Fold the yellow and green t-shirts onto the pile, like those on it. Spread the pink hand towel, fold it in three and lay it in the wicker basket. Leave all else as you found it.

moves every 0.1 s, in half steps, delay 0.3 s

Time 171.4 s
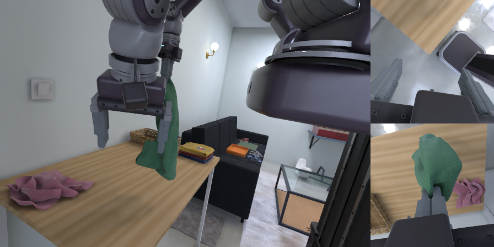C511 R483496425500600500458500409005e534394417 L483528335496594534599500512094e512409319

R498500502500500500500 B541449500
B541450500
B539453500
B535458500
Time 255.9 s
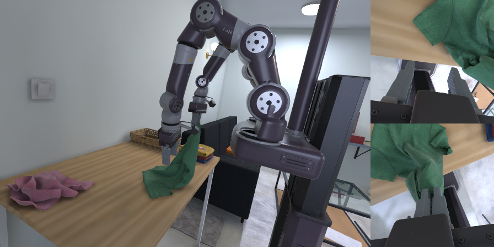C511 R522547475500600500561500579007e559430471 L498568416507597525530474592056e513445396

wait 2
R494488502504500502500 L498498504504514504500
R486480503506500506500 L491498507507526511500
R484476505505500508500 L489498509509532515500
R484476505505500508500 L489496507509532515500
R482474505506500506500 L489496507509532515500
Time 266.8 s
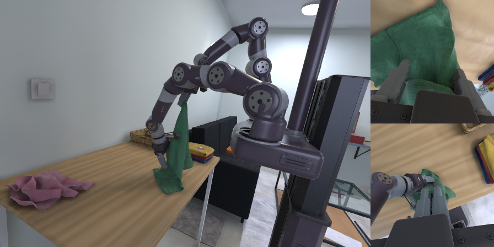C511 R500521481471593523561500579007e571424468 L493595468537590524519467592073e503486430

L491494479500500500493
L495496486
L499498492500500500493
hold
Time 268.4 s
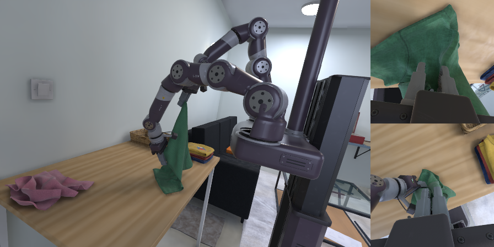C511 R499521480471593523561500579007e571424468 L491594464537590524519467592017e501484427

L499492490500502504497
L492480473501504508500
L487472463503504510497
L485470459505504510500
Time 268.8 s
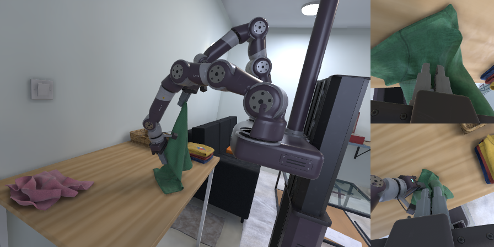C511 R499521481471593523561500579007e571424468 L491594463536590524520467592009e501483427

L487466459505504512500
L487462461505504514500
L489460461505506514500
L491458461505506514500
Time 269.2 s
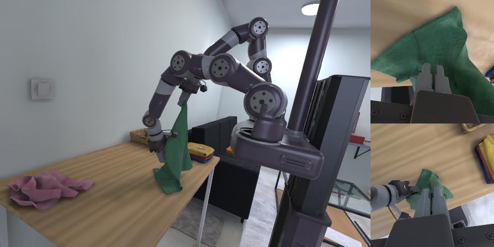C511 R499521480471593523561500579007e571424468 L487588455529592526525466591008e501474421

L491458461505506514500
L489458461505504514500
L492470469503504510500
hold
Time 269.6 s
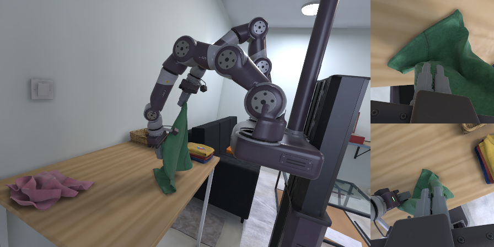C511 R500521480471593523561500579007e571424468 L485579447520593529533466588008e503464415

hold
hold
L502498500
hold
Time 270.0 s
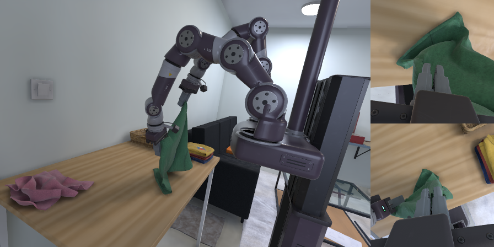C511 R500521480471593523561500579007e571424468 L484576443517594530536466587008e504460411

hold
hold
hold
hold
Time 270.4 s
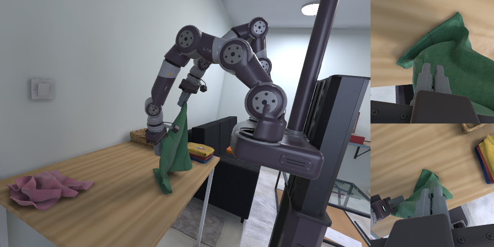C511 R500521480471593523561500579007e571424468 L484575443517594530536466587008e504460411

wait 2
R513532487494500494500 L504526474492500493500
R522566476491500487500 L504556446483500487500
R524584472487500483500 L503572432479502484500
R524584472487500483500 L503570434479502484500
R526582472487500483500 L508564446483502487500
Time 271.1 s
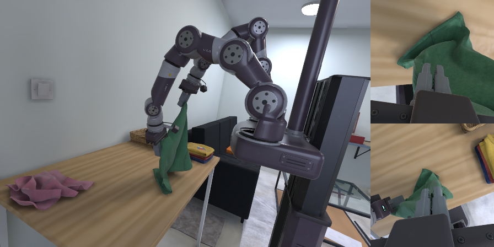C511 R500523480472593522561500579007e570424468 L484577442518594528535467588008e503461411

R528582470487500483500 L511560461485502489500
R528580470485500483500 L512556469485502489500
R530582472485500483500 L510556471485502489500
R526582474487500485500 L510556471487502489500
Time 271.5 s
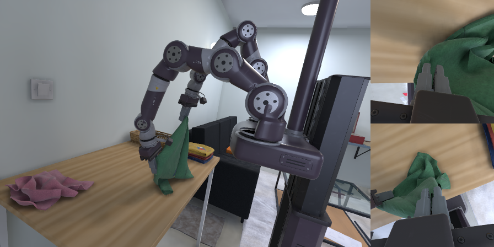C511 R505543473485598512561499579007e555432466 L485594428531594514533476591008e494477409

R524576474487500485500 L508552473487502491500
R517546483 L507532482490502495500
hold
R506498500 L504498500
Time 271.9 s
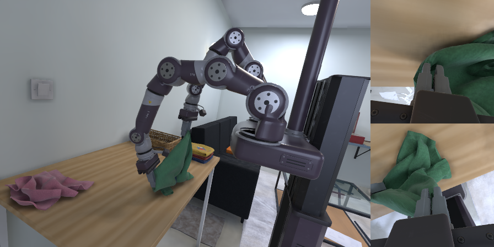C511 R510558468496600504561499579007e546439466 L487604422538592506532481593008e491487409

R504498500
hold
hold
R500498500 L500500500
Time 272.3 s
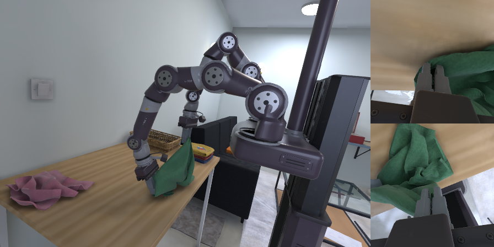C511 R512564465500600500561500579007e542443466 L488609420541591501532484593008e490492410

R500498500 L500500502
hold
hold
hold
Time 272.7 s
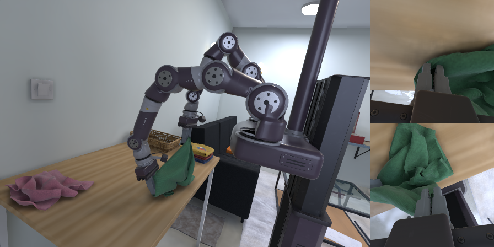C511 R512564465500600500561500579007e542444466 L487609420541591501532484593008e490492410

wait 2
R491518483
R480534470
R484528477
hold
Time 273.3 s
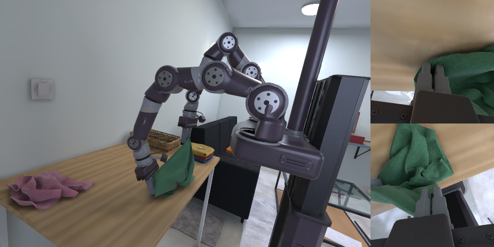C511 R511566464500600500562500579007e541445465 L487609420540591501533484593008e490492410

R502498498
L504496500
hold
hold
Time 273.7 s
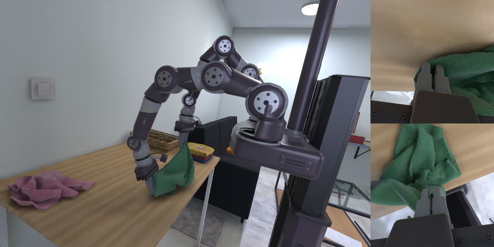C511 R509569461500600501562499579007e538448463 L487609420541591501532484593008e490492410

hold
hold
L502498500500500500524
hold
hold
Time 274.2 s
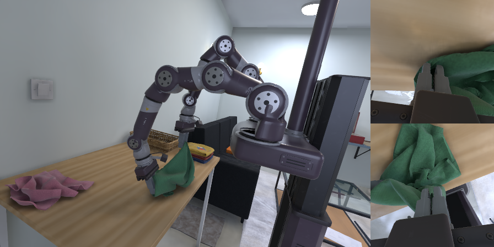C511 R509569461500600500561500579007e538448463 L487609420541591501532484593008e490492410

hold
hold
hold
hold
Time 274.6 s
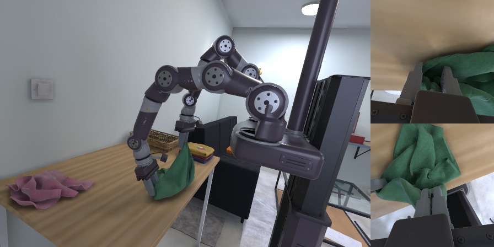C511 R509569461500600500561500579007e538448463 L487609420541591502532484593032e490492410

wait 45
L500492500
L498480498
L496470498
L494466498
L494466498
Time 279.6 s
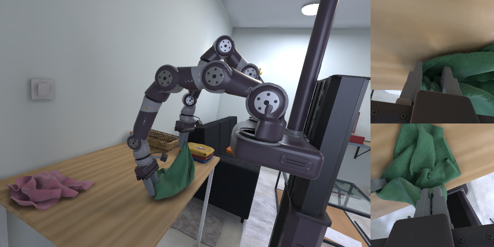C511 R509569461500600500561500579007e538448463 L487607420541591501532484593032e490491409

L494466498
L496474498
L500486500
hold
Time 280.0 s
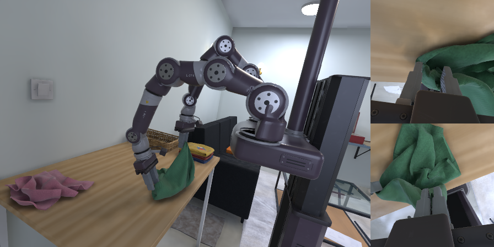C511 R509569461500600500561500579007e538448463 L485601419540591502532484593032e491485408

L502498500
hold
hold
hold
L500488502500490506510
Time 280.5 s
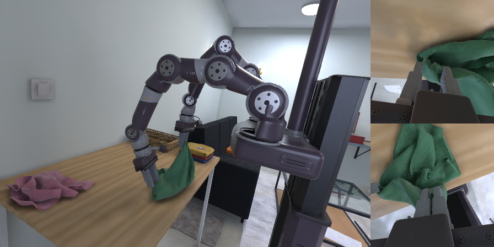C511 R509569461500600500561500579007e538448463 L485599419541591501532484593032e491484408

L500478506497480514500
L498474506495474518500
L500476506495472516500
L504484504495470514500
L510492503493468514500
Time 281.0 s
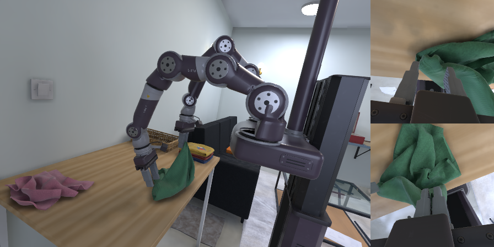C511 R509569461500600500561500579007e538448463 L484597420536593503527486595042e492480408

L512496503493464514500
L512496501493464512500
L512496501493464512500
L512496501493464512500
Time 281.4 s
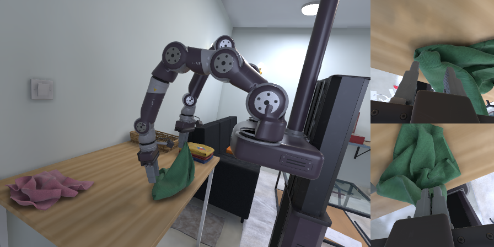C511 R509569461500600500561500579007e538448463 L485594421524597506504493600042e496472409

L512494501493464512500
L512494501493466512500
L512496501493466512500
L512496501493466512500
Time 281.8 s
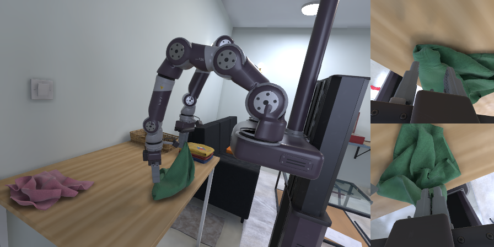C511 R509569461500600500561500579007e538448463 L487593421514599506477498597042e498469410

L510496501493468512500
L510496501493470510500
Re500502498 L510502501495472508500e490496525
L508510501498474504500
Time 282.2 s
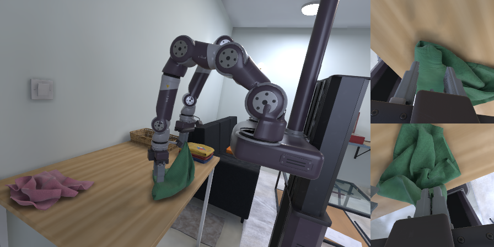C511 R509569461500600500561500579007e538448463 L489593421505600503454500589042e501467414

L504518498498476502500
L500518498500476500500
Re498502500 L504520498500480500500e502522500
L504522500e502524500
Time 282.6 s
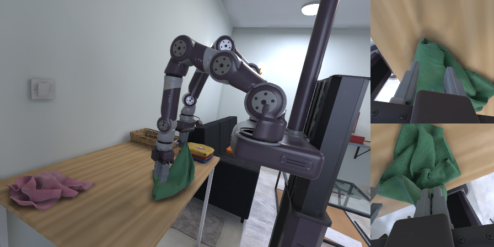C511 R509569461500600500561500579007e538448463 L490594421500600500438500578042e499468417

Re498502500 L502522500e504526500
L502524500e498526502
Re498500498 L502518500e500522500
L502510500e500512500
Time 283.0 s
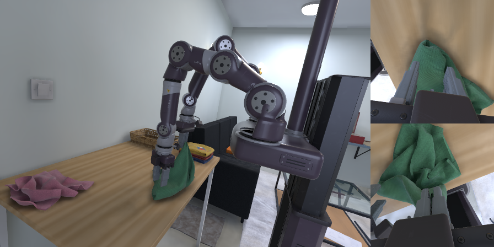C511 R509569461500600500561500579007e538448463 L490599421500600500429500571042e499473417

R502498500 Le500502500
hold
hold
hold
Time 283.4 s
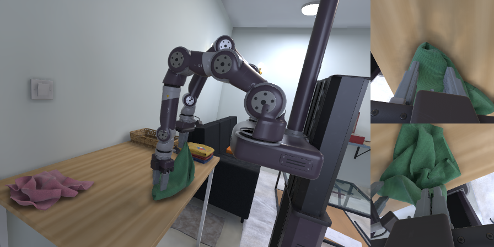C511 R509569461500600500561500579007e538448463 L490602421500600500430500571042e499475417

hold
Re500502502 L496496506498498498526e483498511
Re500504500 L493496508496498494500e479500515
L498500506495498492500e489506509
L496500506494498494500
L498500506491498489500
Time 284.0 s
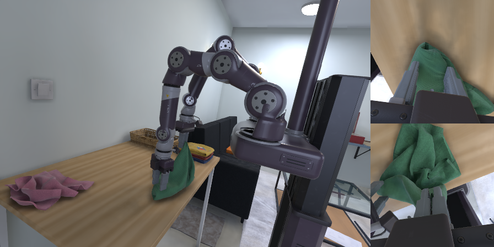C511 R509569461500600500561500579007e538448463 L489602422501600500429501570068e496475419

L500502506486496477500
L499508508484496471500
L499510508484498469500
L504510504484500471500
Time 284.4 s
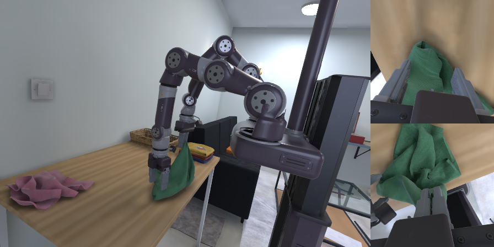C511 R509569461500600500561500579007e538448463 L488602423509599494428511569068e496477420

L506510502482500471500
L506506500486500477500
L504502500
hold
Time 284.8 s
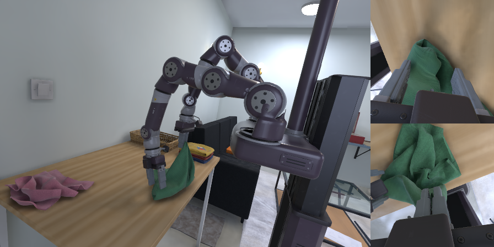C511 R509569461500600500561500579007e538448463 L488604424529594484432532566068e494485421

hold
hold
hold
L502498500500500500493
hold
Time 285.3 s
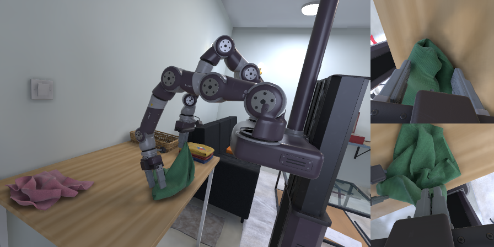C511 R509569461500600500561500579007e538448463 L489605424538590479436543563068e494491422

hold
L502498500500500500493
hold
L500498500500500500493
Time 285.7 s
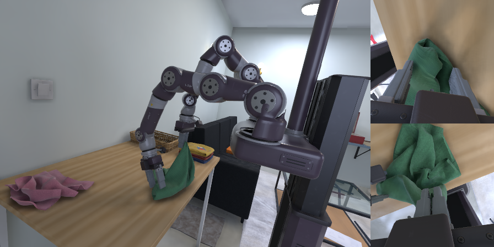C511 R509569461500600500561500579007e538448463 L489605424539590479436543563061e494491422

hold
L502498500500500502493
hold
L502498500500500500493
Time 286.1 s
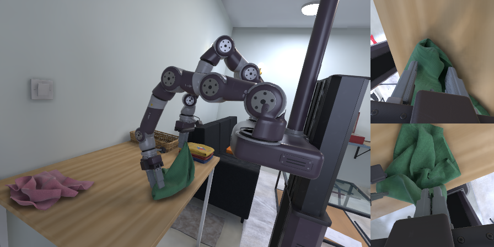C511 R509569461500600500561500579007e538448463 L488605424539590479436543563047e494491422

hold
L502500498500500500493
hold
L502498500500500500493
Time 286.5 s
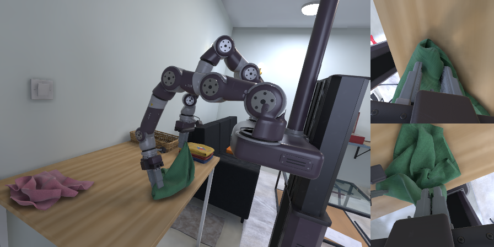C511 R509569461500600500561500579007e538448463 L489605424538590478436543563033e494491422

hold
L502498500500500500493
hold
L502498500500500500496
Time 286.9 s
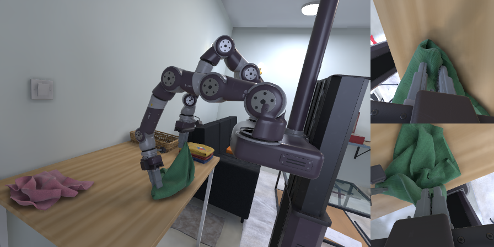C511 R509569461500600500561500579007e538448463 L489605424539590478436543563019e494491422

hold
L502498500500500500497
hold
hold
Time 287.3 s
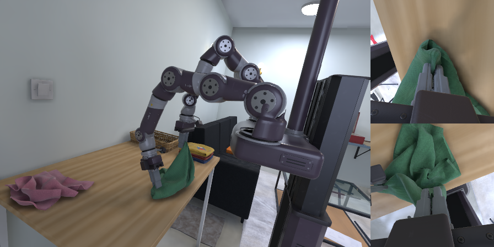C511 R509569461500600500561500579007e538448463 L489605424539590478436543563007e494491422

hold
L502498500500500502497
hold
hold
L502498498500500500504
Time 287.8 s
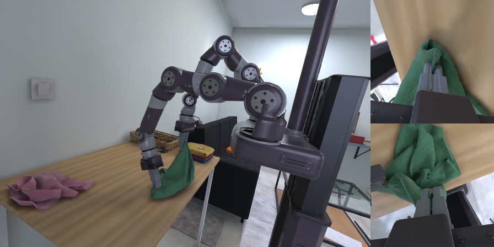C511 R509569461500600500561500579007e538448463 L489605424539590478436543563004e494491422

L500488496504498504500
L501470490507498513500
L503456484509496519500
L505450482509496521500
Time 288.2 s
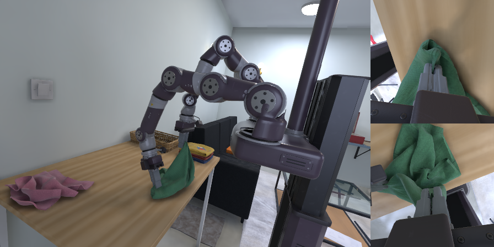C511 R509569461500600500561500579007e538448463 L489605424538590478435543563004e494491422

L503448482509496519500
L502446478507498515500
L500444476507500513500
L500442474505500510500
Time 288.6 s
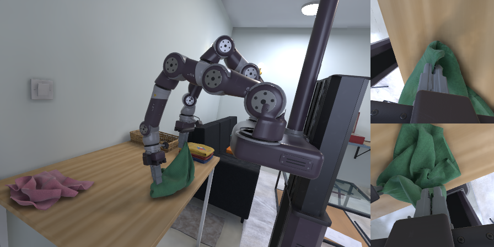C511 R509569461500600500561500579007e538448463 L489598422527595485429531564004e495478419

L500442474505500510500
L500444474505500510500
L501456480505500508500
L501476490
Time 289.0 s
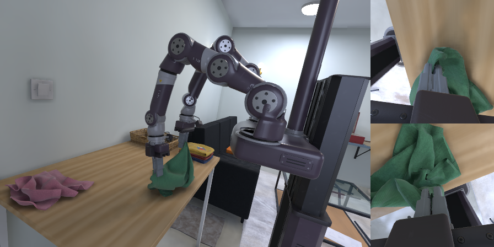C511 R509569461500600500561500579007e538448463 L488585416517598491426519565004e499460412

hold
hold
hold
hold
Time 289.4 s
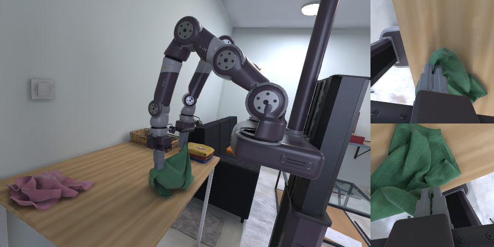C511 R509569461500600500561500579007e538448463 L488578413512599494425513565004e502454408

L504498500
hold
hold
hold
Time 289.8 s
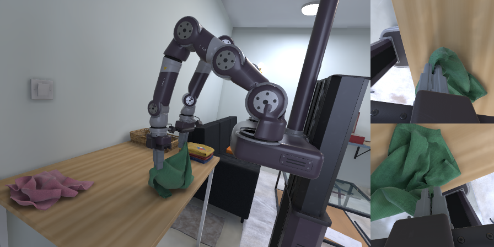C511 R509569461500600500561500579007e538448463 L488578413512599493425514565004e502455408

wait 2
R496474522500500504500 L493466514503498508500
R489450545501500510500 L482434527509496515500
R488436557503502512500 L479418535511494519500
R490438555503500512500 L479418535511494519500
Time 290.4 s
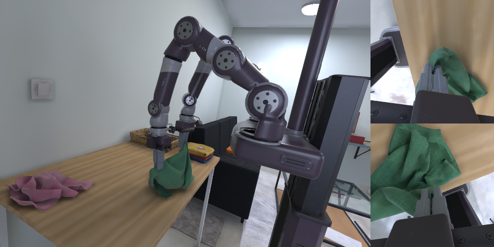C511 R509569461500600500561500579007e538448463 L488578413512599493425514565004e502455409

R486438555503500512500 L478418532511496517500
R484440555503500514500 L476420532511496517500
R478438551505500516500 L472424532515494519500
R473434546509500519500 L468426532517494521500
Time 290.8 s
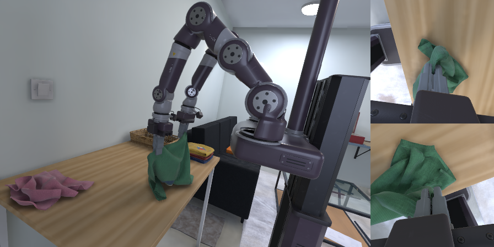C511 R506557473491600501561505579007e547438471 L483561420499600501422498563004e514440406

R469432542511502521500 L464426531519494521500
R467432542512502523500 L464428531519494521500
R467432544512500523500 L464428531519494521500
R469432544510500523500 L463428533517494521500
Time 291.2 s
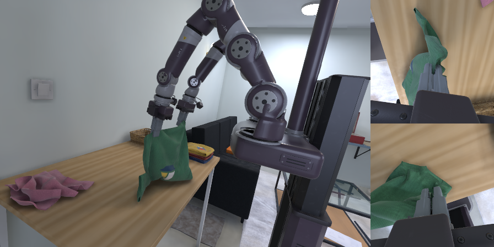C511 R501545482481598504560509579007e554433474 L477547426486599509421484559004e522433403

R469432544510500523500 L463426533519494521500
R467432544510502523500 L463426533518496523500
R459430541512502525500 L458426533518496523500
R453428539514502527500 L452426533520496526500
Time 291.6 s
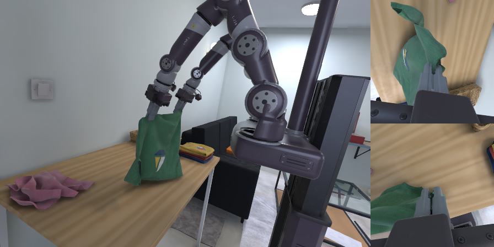C511 R493530492463592512559513580007e564427475 L468531433469593521423463552004e531427398

R449426536516500529500 L448426532520496526500
R449426536516500529500 L446426532520498528500
R449426536516502529500 L447426534520498528500
R453428535514502527500 L452428531518498525500
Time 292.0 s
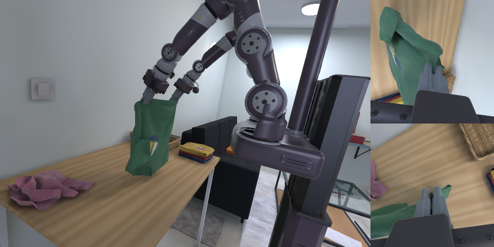C511 R484516501447583521557516580007e568425476 L458516440453582532430443543004e535425396

R470452522509500519500 L471452518511498515500
L489478507506498506500
hold
hold
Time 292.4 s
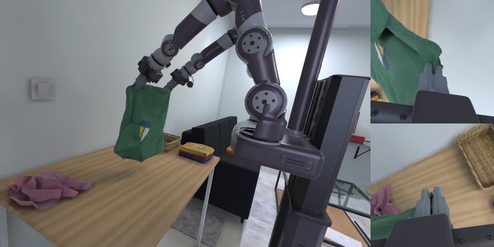C511 R474502508433569529554519582007e570425476 L447502446440569541441427534004e535425396

hold
hold
hold
hold
